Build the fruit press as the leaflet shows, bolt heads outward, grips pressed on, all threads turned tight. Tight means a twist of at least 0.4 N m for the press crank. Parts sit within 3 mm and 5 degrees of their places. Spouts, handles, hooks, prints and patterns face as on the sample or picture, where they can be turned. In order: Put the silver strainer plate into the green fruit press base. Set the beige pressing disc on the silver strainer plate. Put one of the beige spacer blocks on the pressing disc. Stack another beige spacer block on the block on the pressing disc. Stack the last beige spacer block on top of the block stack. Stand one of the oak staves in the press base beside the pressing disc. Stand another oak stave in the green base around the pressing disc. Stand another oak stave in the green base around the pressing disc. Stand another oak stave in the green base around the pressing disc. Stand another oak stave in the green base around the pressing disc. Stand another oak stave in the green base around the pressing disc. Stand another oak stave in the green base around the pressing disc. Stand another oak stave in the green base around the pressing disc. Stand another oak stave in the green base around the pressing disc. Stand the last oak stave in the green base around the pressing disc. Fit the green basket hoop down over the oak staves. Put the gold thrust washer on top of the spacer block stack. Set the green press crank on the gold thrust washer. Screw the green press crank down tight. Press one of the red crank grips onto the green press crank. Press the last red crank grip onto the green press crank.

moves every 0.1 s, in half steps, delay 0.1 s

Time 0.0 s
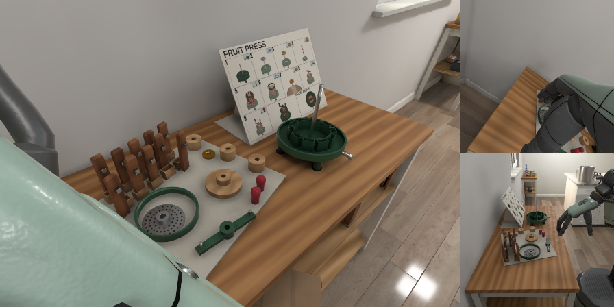C538 R456556276500600500440500580115t519487648i527625649m505626650r484626645e536562250

hold
B505500502
B516500509
B530500516
B540501521
B542501522
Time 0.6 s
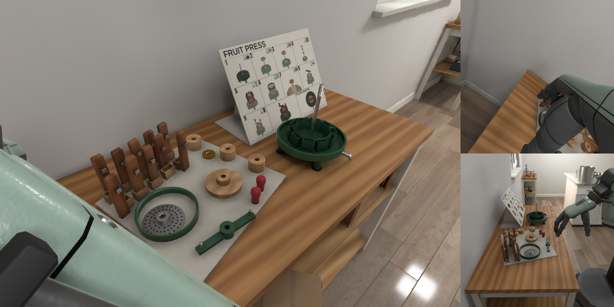C538 R450556278500600500438499578115t519487648i527625649m505626650r484626645e531562254

B535501518
B523500511
hold
hold
hold
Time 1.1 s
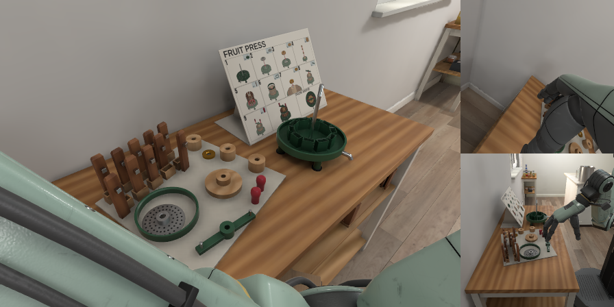C538 R439556282500600500434500575115t519487648i527625649m505626650r484626645e520562262

hold
hold
hold
hold
hold
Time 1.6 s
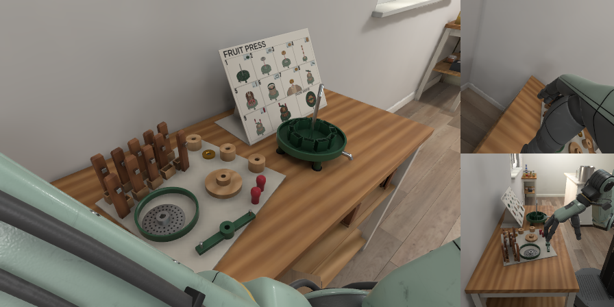C538 R439556282500600500434500575115t519487648i527625649m505626650r484626645e521562262

hold
hold
hold
Ri498500500m500489500r500496501
Ri496500500m500459491r500473498
